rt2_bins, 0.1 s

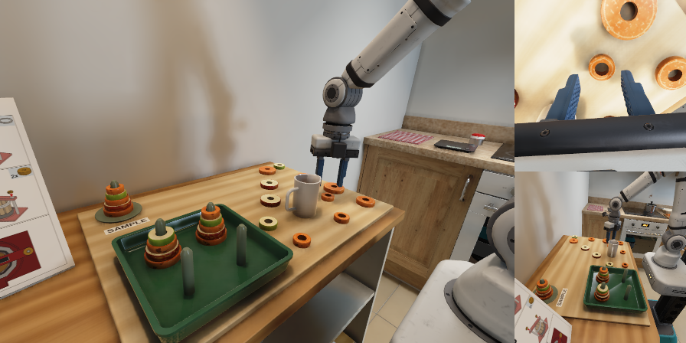R 436 -49 65, -1 1 -100, -68 -73 0, 45. Base. Camera 120 501 306, 69 -63 -34, -66 -75 4

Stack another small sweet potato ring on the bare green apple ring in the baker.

0 128 128 128 128 128 128 150 128 128 128
